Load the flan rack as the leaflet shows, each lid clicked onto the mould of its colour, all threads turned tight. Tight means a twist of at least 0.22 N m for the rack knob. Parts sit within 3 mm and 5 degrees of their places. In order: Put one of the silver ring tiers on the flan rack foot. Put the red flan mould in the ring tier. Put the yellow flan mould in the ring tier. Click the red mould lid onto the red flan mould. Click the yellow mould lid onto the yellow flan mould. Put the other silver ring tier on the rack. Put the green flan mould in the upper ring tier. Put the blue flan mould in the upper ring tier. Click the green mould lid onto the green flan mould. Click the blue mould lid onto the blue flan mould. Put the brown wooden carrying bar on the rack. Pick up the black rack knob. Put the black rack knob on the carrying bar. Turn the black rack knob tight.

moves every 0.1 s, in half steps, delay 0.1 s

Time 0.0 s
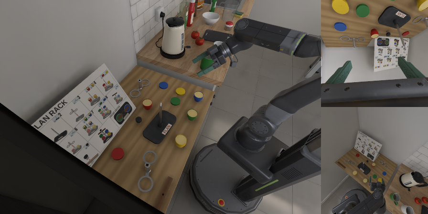C552 R543626411420559489503486401110e639556346

hold
R495502502504496500500
R484506506509492500460
R472510509513486500460
R464512512521478499460
R463514514525474498460
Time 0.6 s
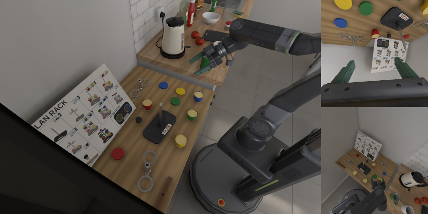C552 R537628413422561487515497401073e635555352

R464516512527474499472
R466516511527474499500
R468516512527474499500
R471516511527474499500
R472514509525474498500
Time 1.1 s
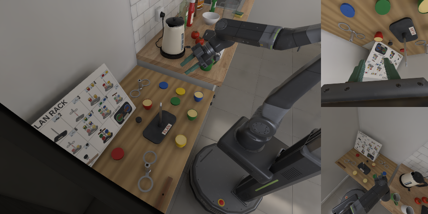C552 R528633416427566484539522411045e626554361

R472514509525474498500
R473516510527474499500
R473514510527474499500
R475514511527474499500
R476514509527474499500
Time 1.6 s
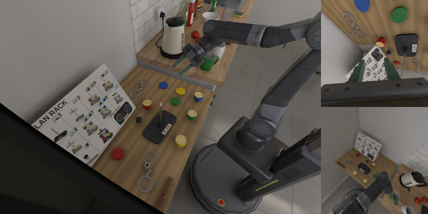C552 R520637419432572483560541432045e618554367

R476514509527476499500
R476514509527474499500
R476514509525474498500
R478514510525474498500
R478514510527474499500
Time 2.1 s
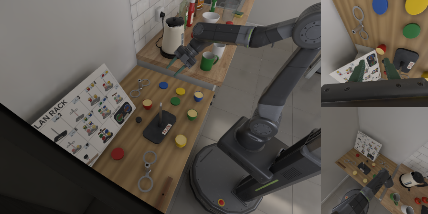C552 R513641422438577485575554461045e611556371

R477512511527474499500
R478512510527474499500
R476512509527474499500
R476514509527476499500
R478514510527474499500
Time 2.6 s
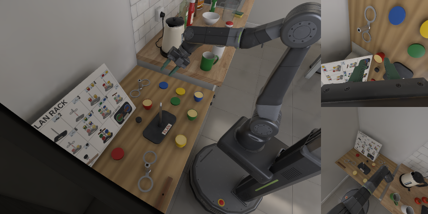C552 R506645425441581491581558496045e604557374

R478512510527474499500
R477512511527474499500
R478512510525474498500
R476512509525474498500
R475512511527474499500
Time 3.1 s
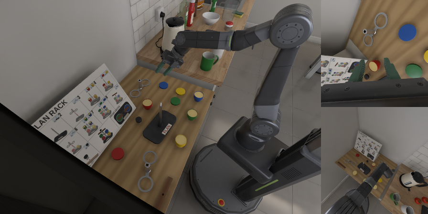C552 R499649428445583497578554531045e597559377

R477514511527474499500
R477514511527474499500
R475514511527474499500
R473514510527476499500
R475516511527474499500
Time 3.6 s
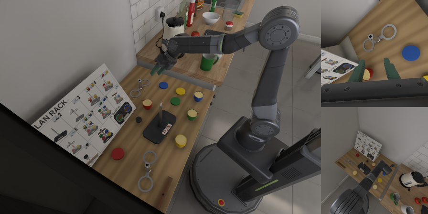C552 R492653431446584505567540562045e590562378

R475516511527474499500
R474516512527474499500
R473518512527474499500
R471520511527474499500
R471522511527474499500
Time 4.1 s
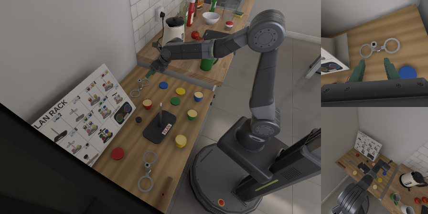C552 R484659434445583512548520585045e582565380

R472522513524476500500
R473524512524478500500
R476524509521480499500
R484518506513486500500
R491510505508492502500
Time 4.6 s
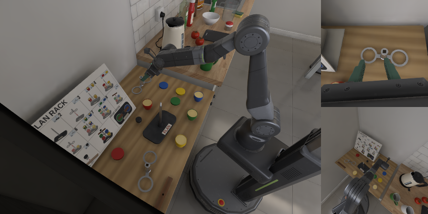C552 R476666438443580517530502595045e575570382

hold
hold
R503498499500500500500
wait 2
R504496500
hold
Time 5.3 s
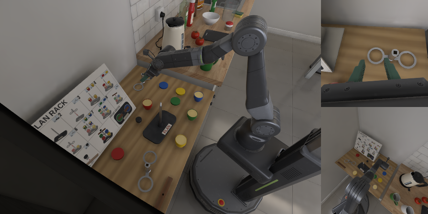C552 R476666438443580517529500596045e574570382

hold
hold
R507498514500502500500
R512496532500504500500
R516496547500508500500
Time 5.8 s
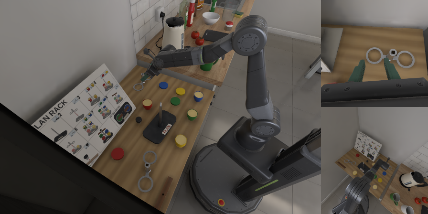C552 R477666441443580518530500595045e575570384

R518496552500512500500
R517500545500510500500
R511502534
R505502518502502501500
hold
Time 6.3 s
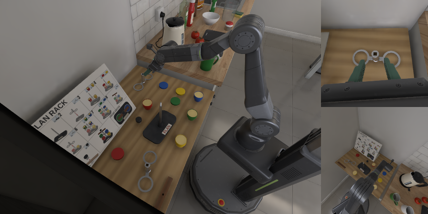C552 R480666452444580522537500593045e574571388

hold
hold
R495510502
R486522507
R479530508
R479532508
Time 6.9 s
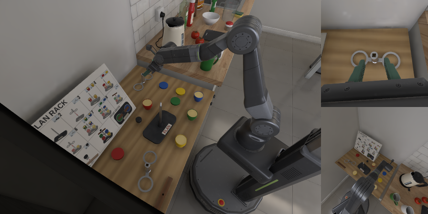C552 R477670453444580522537500593045e570574390

R481526507
R487520505500500500460
R494512504500500500460
R497504501499500502460
R500500500
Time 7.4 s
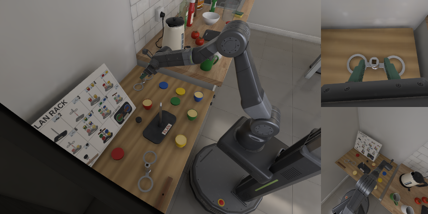C552 R473676454444580522537500593045e566578392

R502500501500500500460
R503498499500500500478
R503498499500500500500
hold
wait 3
R503478497
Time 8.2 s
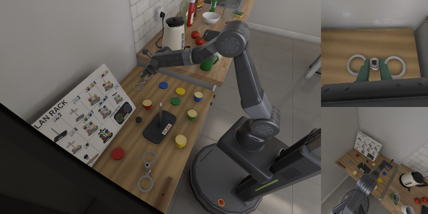C552 R473676454444580522537500593022e566578392

R504456491
R509436471
R516428450
R520428432
R525434423500502500500
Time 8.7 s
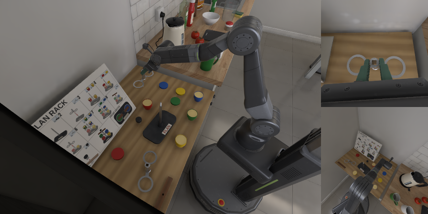C552 R476660444444580522537500593022e575570383

R525440419
R525444417500502500500
R526446415
R527446413500502500500
R527446413
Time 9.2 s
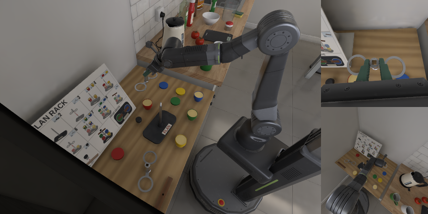C552 R482645421445580524539500592022e591560370

R527446413500502500500
R526446415
R526446415498502499500
R528446416
R528448416499502502500
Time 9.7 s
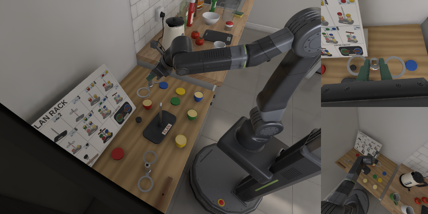C552 R489630397446580525541500591022e607556362

R531452415499502502500
R533458414500502500500
R536472418
R535490424
R531504444498500499500
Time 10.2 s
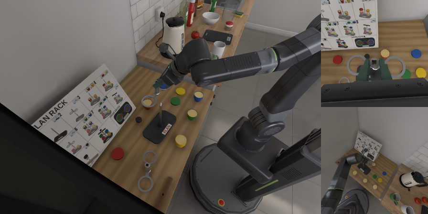C552 R499621372446580526543500590022e619554359

R521510464
R513508482
hold
R502500501
hold
hold
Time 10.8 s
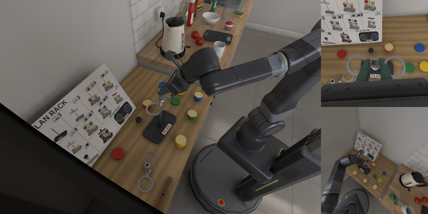C552 R501623368446580526543500590022e621554359

hold
hold
R499500502
hold
R501498503
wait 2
R502506501
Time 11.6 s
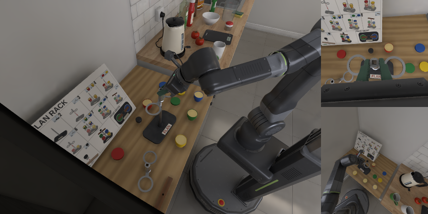C552 R501623369446580526543500590022e621554359

R502514501
R502520501
R502522501
R502524501
R502526501
